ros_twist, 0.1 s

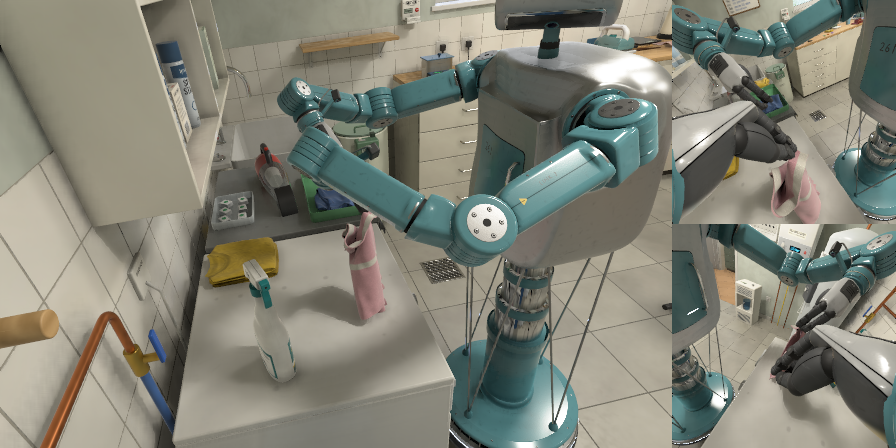R 464 -55 1135, -42 -2 -91, -5 100 0, 0, tips 12 45 121, 22 49 125, 3 51 126. L 458 100 1134, -42 -2 -91, -4 100 0, 0, tips 14 -44 125, 21 -47 125, 5 -46 125. Base. Camera 562 820 1555, -5 -84 -53, -99 12 -10

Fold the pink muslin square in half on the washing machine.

right_twist: {linear: {x: 0.000, y: 0.000, z: 0.000}, angular: {x: 0.00, y: 0.00, z: 0.00}}
right_gripper: {position: 0.000}
right_thumb: {thumb_x: 0.000, thumb_y: 0.000, thumb_z: 0.000}
right_index: {index_x: 0.000, index_y: 0.000, index_z: 0.000}
right_middle: {middle_x: 0.000, middle_y: 0.000, middle_z: 0.000}
left_twist: {linear: {x: 0.000, y: 0.000, z: 0.000}, angular: {x: 0.00, y: 0.00, z: 0.00}}
left_gripper: {position: 0.000}
left_thumb: {thumb_x: 0.000, thumb_y: 0.000, thumb_z: 0.000}
left_index: {index_x: 0.000, index_y: 0.000, index_z: 0.000}
left_middle: {middle_x: 0.000, middle_y: 0.000, middle_z: 0.000}
cmd_vel: {linear: {x: 0.000, y: 0.000}, angular: {z: 0.00}}
